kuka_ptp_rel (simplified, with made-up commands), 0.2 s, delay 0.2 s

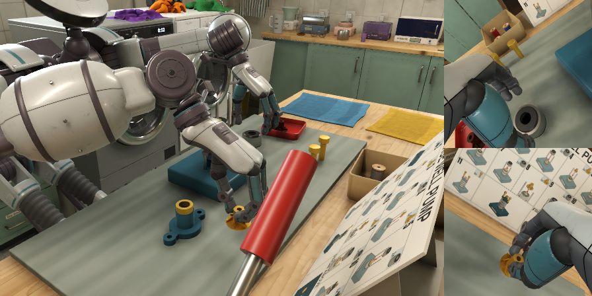R joints 134 63 -83 103 -115 79 -126, 824 -374 994, 4 0 -100, 97 -23 4, 8, tips 22 45 152, 33 75 154, 8 72 153. L joints 138 44 -87 117 70 -78 61, 725 58 982, 0 0 -100, -97 25 0, 76, tips 21 -10 153, 33 -106 155, 9 -106 155. Torso joints 269. Camera 989 -890 1374, -32 84 -44, 93 36 1

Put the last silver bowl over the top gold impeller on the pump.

R: PTP_REL {A1 2.78, A2 -0.95, A3 -0.36, A4 1.43, A5 1.40, A6 2.63, A7 1.64}
R: GRIP(0.0)
L: PTP_REL {A1 -1.04, A2 0.21, A3 -0.63, A4 0.61, A5 -1.42, A6 0.67, A7 0.67}
L: GRIP(65.0)
L: SET_thumb({thumb_x 0.0, thumb_y -4.0, thumb_z 0.0})
L: SET_index({index_x 0.0, index_y 4.0, index_z 0.0})
L: SET_middle({middle_x 0.0, middle_y 3.0, middle_z 0.0})
